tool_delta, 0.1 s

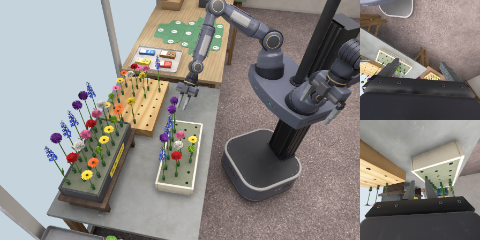R 16 1036 1005, -33 72 -61, 87 -1 -49, 26. L 481 679 650, -17 98 -7, 37 0 -93, 110. Base. Camera 1914, 1 75 66, 100 -1 0

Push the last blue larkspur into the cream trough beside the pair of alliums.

R526456474508501509500 L500500500 B500500500
